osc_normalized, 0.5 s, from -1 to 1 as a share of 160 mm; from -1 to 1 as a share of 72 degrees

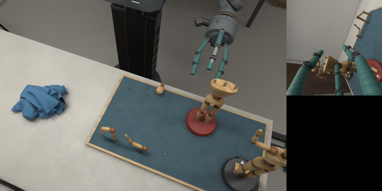R 333 430 308, 98 -2 -21, -12 -87 -48, 79. Base. Camera 800 379 891, -46 -17 -87, -36 93 1

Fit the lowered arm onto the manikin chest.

[0.454, -0.583, -0.125, -0.035, 0.329, -0.242, 0.17, 0.000, 0.000, 0.000]
